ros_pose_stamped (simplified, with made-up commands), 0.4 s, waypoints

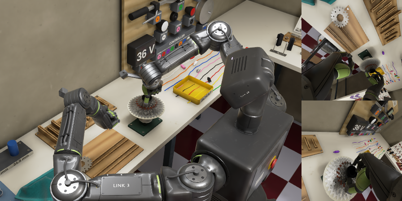R 493 -139 139, 1 2 -100, 52 -85 -1, 29, tips 16 17 107, 16 77 108, 6 44 74, -10 40 66, -22 39 60. L 468 66 225, -2 -98 -20, 11 -20 97, 0, tips 33 -78 94, 29 -110 121, 5 -40 64, -10 -38 59, -22 -38 55. Base. Camera -211 768 1067, 47 -62 -63, -77 -64 5
right_pose: {position: {x: 0.4925, y: -0.1388, z: 0.1391}, orientation: {x: -0.962, y: -0.272, z: -0.005, w: 0.007}}
right_gripper: {position: 0.0286}
right_thumb: {thumb_x: 0.0165, thumb_y: 0.0166, thumb_z: 0.1067}
right_index: {index_x: 0.0164, index_y: 0.0766, index_z: 0.1081}
right_middle: {middle_x: 0.0061, middle_y: 0.0438, middle_z: 0.0741}
right_ring: {ring_x: -0.0098, ring_y: 0.0401, ring_z: 0.0658}
right_little: {little_x: -0.0215, little_y: 0.0388, little_z: 0.0597}
left_pose: {position: {x: 0.4683, y: 0.0659, z: 0.2253}, orientation: {x: 0.775, y: 0.037, z: -0.044, w: 0.630}}
left_gripper: {position: 0.0000}
left_thumb: {thumb_x: 0.0327, thumb_y: -0.0779, thumb_z: 0.0942}
left_index: {index_x: 0.0289, index_y: -0.1100, index_z: 0.1210}
left_middle: {middle_x: 0.0054, middle_y: -0.0405, middle_z: 0.0641}
left_ring: {ring_x: -0.0102, ring_y: -0.0375, ring_z: 0.0591}
left_little: {little_x: -0.0217, little_y: -0.0379, little_z: 0.0546}
base: {forward: 0.0000, left: 0.0000, turn_left: 0.000}

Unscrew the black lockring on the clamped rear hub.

right_pose: {position: {x: 0.4915, y: -0.1369, z: 0.1391}, orientation: {x: -0.992, y: 0.127, z: -0.004, w: 0.003}}
right_thumb: {thumb_x: 0.0168, thumb_y: 0.0173, thumb_z: 0.1066}
right_middle: {middle_x: 0.0061, middle_y: 0.0438, middle_z: 0.0742}
right_ring: {ring_x: -0.0099, ring_y: 0.0401, ring_z: 0.0658}
right_little: {little_x: -0.0213, little_y: 0.0387, little_z: 0.0597}
left_pose: {position: {x: 0.4682, y: 0.0662, z: 0.2257}, orientation: {x: 0.774, y: 0.037, z: -0.044, w: 0.630}}
left_thumb: {thumb_x: 0.0328, thumb_y: -0.0781, thumb_z: 0.0946}
left_index: {index_x: 0.0290, index_y: -0.1103, index_z: 0.1208}
left_middle: {middle_x: 0.0054, middle_y: -0.0405, middle_z: 0.0642}
left_ring: {ring_x: -0.0103, ring_y: -0.0379, ring_z: 0.0589}
left_little: {little_x: -0.0216, little_y: -0.0376, little_z: 0.0551}
base: {forward: 0.0000, left: 0.0001, turn_left: 0.000}
